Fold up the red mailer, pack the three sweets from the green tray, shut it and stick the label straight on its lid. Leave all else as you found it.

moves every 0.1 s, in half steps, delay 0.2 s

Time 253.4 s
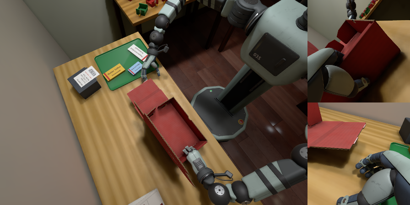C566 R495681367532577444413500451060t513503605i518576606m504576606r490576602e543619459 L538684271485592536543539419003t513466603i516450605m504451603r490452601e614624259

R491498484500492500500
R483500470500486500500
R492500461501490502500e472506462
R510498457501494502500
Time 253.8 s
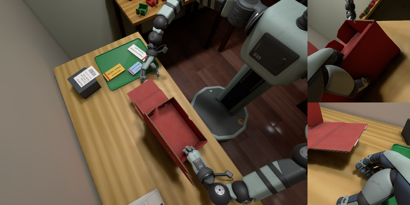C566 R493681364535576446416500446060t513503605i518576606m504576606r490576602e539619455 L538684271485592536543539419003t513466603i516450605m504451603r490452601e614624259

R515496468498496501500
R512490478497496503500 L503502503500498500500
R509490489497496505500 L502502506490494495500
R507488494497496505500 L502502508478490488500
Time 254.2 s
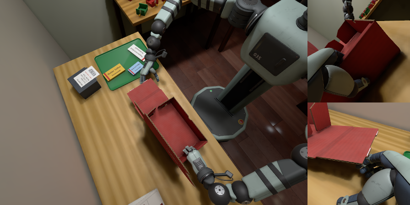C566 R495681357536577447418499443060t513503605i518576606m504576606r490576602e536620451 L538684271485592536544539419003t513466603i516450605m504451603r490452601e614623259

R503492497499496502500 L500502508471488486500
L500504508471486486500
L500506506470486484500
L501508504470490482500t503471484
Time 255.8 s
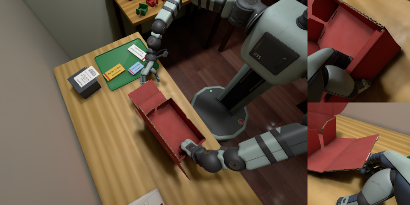C566 R495680357536577447419496441060t513503605i518576605m504576606r490576602e536620451 L537684272511597479558477422004t512469604i517453603m504452602r490453601e601592277

hold
Ri500500499
R499498498500498500500
R486494494497490505500 L508520493
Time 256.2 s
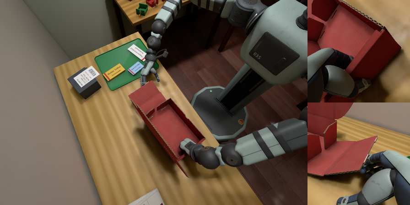C566 R495679356536577447419496441060t513503605i517575605m504576606r490576602e536620451 L537684272512597478558475422004t513469603i519453603m504452602r490453601e601592278

R473488487494480508500i500501500 L508520493499498496500
R477482486489474514500i500502500
R490478486486472517500
R500476485486472517500
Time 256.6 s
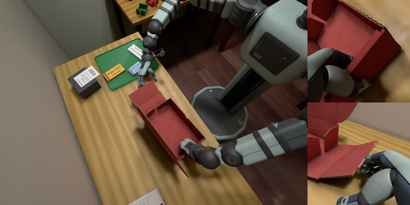C566 R491677355538576448428489431060t513503605i517575605m504576606r490576602e533619448 L537684272512597478558475422004t513469604i519453603m504452602r490453601e601592278

R504476484486472517500
R506476484484472517500i501502501
R506478484484474517500
R507480481484474517500
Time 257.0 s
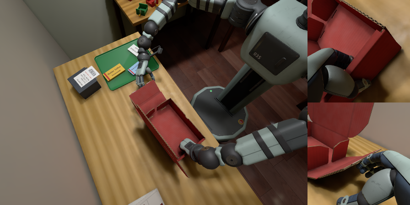C566 R491672352539576448447472420060t513503605i517576605m504576606r490576602e532620445 L537684272512597478558475423004t513469603i519453603m504452602r490453601e601592278

R510482476482474518500i501500500
R511482474482474516500
R510484472482474516500
R510486472482474518500i501500500
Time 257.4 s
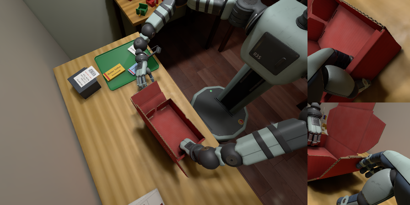C566 R493668348540574446467456416060t513503605i517576606m504576606r490576602e529621440 L537684272512597478558475423004t513469603i519453603m504452602r490453601e601592278

R510488472482474518500
R510490470482474518500
R512492469482474518500
R511494467482474518500
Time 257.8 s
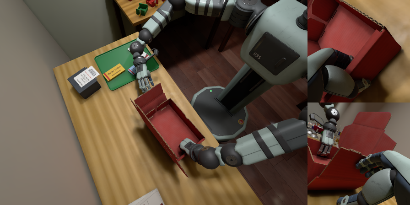C566 R494666342541572444491442419060t513503605i518576606m504576606r490576602e526623433 L537684272512597478558475423004t513469603i519453603m504452602r490453601e601592278

R511496467484474517500
R511496467485474519500
R513498467485476519500i500501499
R514500464485476519500
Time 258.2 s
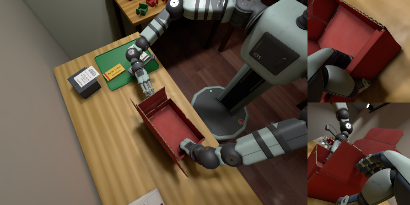C566 R496664336542571443515433428060t513503605i518575606m504576606r490576602e524626423 L537684272512597478558475423004t513469603i519453603m504452602r490453601e601592278

R516502462485476519500
R517504459486478517500
R518504463488482514500
R512504478492490509500
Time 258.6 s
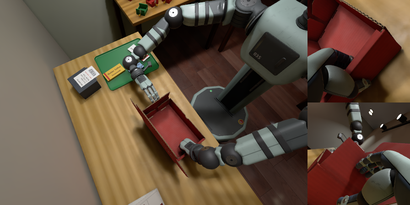C566 R499665328543570443537429440060t513503605i518576605m504576606r490576602e522630411 L537684272512597478558475423004t513469603i519453603m504452602r490453601e601592278

R507502489
Ri499500501m500501500
R503500497
R505500496t500501500i500496501m500498500r500499500
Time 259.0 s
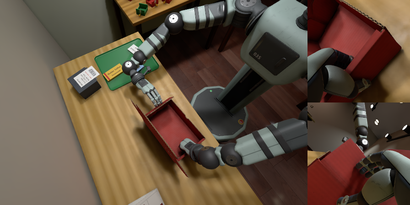C566 R500665325543569442542428445060t513503605i518576605m504575605r490576602e523631408 L537684272512597477558474423004t513469603i519453603m504452602r490453601e601592278

R516506489507504502500t500504500i500496500m500496500r500496500
R526512484510506505500t500508500i500496500m500498500r500494500
R530516481516506510500t501521498i500489499m500494499r500494500
R529516479521504515500t502526496i500485499m500492499r500495500
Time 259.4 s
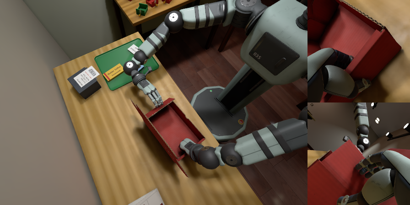C566 R503666324540572443542430442054t513506605i517573605m503572605r490573602e522628409 L537684272512597477558475423004t513469603i519453603m504452602r490453601e601592278

R523516479527502519500t503533491i500479497m500487498 L510520493
R516516483531500520500i500480496m500487498r500492500
R517514480532498522500t499488502i500503501m500501501r500498500
R518512478532498522500t499483503i501509502
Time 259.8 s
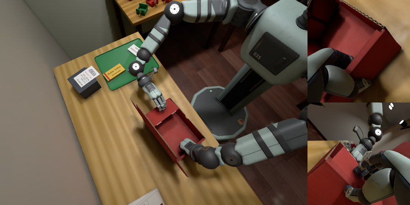C566 R506670322529585457548448429020t513526602i517558604m503560603r490567602e521616408 L537684272513597477558474423004t513469604i519453603m504452602r490453601e601592278

R518516478532498522500t500481503i501513502e508452464
R511518486532500522500t500488500i501509500
R504520493529500520500t501494500i500503500
R501524496527500519500t500502500i500498500r500499500
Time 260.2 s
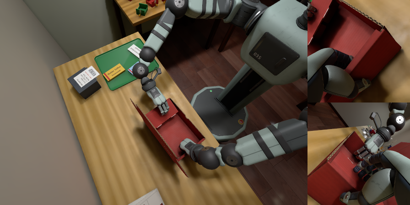C566 R508673319515597479555474421046t512508605i518568606m503566605r490566602e523604401 L537684272512597478558475422004t513469603i519453603m504452602r490453601e601592278

R501530498523500514500t501511499i499495499m500498500r500496500
R500532500516500512500
R497532505511500507500t500509499
R497528505507500504500t500506499i500497500m500496500
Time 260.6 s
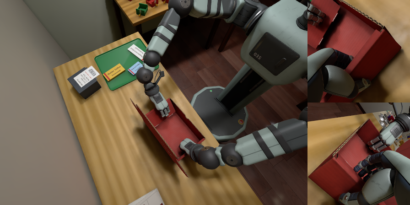C566 R507678319503600494557494418039t513514604i517565605m503565605r490563602e525599393 L537684272512597478558475422004t513469603i519453603m504452602r490453601e601592278

R497522505t500505500r500499500
R497512503t500504500i500497500m500496500
R497506503499500498500t500503500i500497500m500497500r500499500
R497504505498498499500t500504500i500496500m500496500r500498500
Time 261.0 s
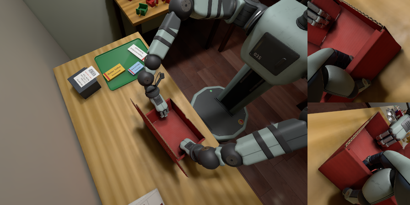C566 R506682321501600498557497418030t513520604i517562605m503562605r490562602e525601392 L537684272512597478558475423004t513469603i519453603m504452602r490453601e601592278

R497502505498498499500t500505499i500495500m500496500
R497502505499500498500t500506499i500494500m500495500
R497502505497502497500t500507498i500493499m500494499r500498499
R497502505494504495500i500492499m500493499r500497499
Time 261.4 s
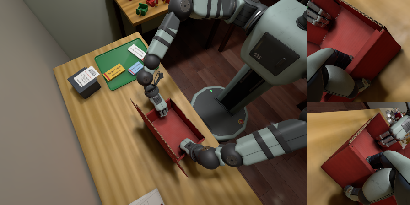C566 R506683322502600496558495419025t513524603i517561605m503561605r490562603e524601393 L537684272512597478558475423004t513469603i519453603m504452602r490453601e601592278

R495502506493504492500t501507498i500491498m500493498
R495500506493506492500t501507498m500492498
R497496503491508492500t501508498i500491498
R497496503489508491500t501509498i500490498
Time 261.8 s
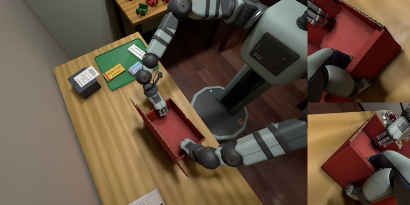C566 R506683322507599491556489418022t513526603i518560605m503561606r490561602e523604396 L537684272512597478558475422004t513469603i519453603m504452602r490453601e601592278

R497494503489508491500t502511497i500489497m501490497
R497492503491508490500t502512496i499488497r500496499
Rt502513496i499487497m500489497
Rt503514496m500489497
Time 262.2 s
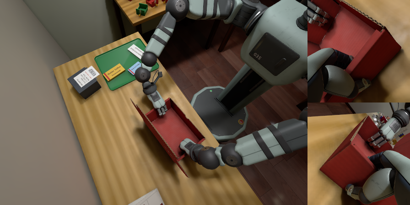C566 R506682322512598484551480416021t512527603i518559605m504561606r490562602e523606399 L537684272512597478558475423004t513469603i519453603m504452602r490453601e601592278

R496494501498502501500t503515495i500487496m500488496
Rt504516495i500486496r500495499
Rt504517494
R502500499500500500500
Rt504519493i499485495m500487495
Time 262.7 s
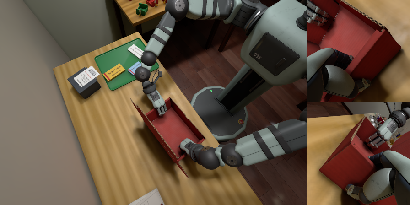C566 R506682322513598483550479416020t512527603i518558606m503560606r489562602e522607400 L537684272512597478558475422004t513469603i519453603m504452602r490453601e601592278

Rt505521492i499483495m500486495r500495499
Rt505523491i499482494
R502500499500500500500
Rt505525489m501486495r501495499
